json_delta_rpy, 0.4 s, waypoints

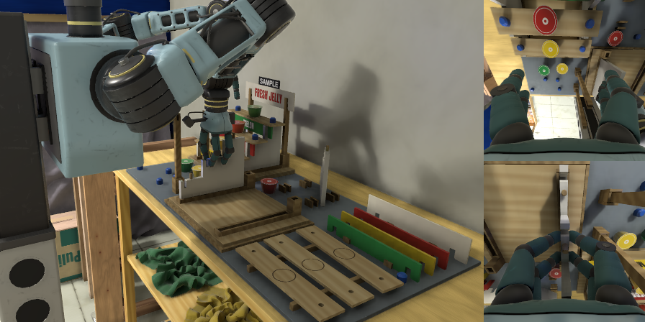R 376 74 122, 1 3 -100, 1 100 3, 4, tips 19 -10 130, 19 11 131, -19 11 131, -19 -10 130. L 478 232 270, 0 0 -100, 0 -100 0, 112, tips 19 66 131, 19 -66 131, -19 -66 131, -19 66 131. Base. Camera -164 -862 477, 53 79 -31, 84 -55 3

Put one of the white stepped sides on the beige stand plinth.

{"right": {"position": {"x": 0.4, "y": 0.2, "z": -5.6}, "rotation": {"roll": -0.1, "pitch": 0.1, "yaw": -0.1}, "grip": 0.00, "thumb": {"thumb_x": 0.0, "thumb_y": 6.9, "thumb_z": -3.0}, "index": {"index_x": 0.0, "index_y": -12.1, "index_z": -5.0}, "middle": {"middle_x": 0.0, "middle_y": -12.0, "middle_z": -5.0}, "ring": {"ring_x": 0.0, "ring_y": 11.0, "ring_z": -5.0}}, "left": {"position": {"x": 1.3, "y": 0.3, "z": -0.8}, "rotation": {"roll": 0.0, "pitch": 0.1, "yaw": 0.0}}, "base": {"forward": 0.1, "left": 0.0, "turn_left": 0.0}}
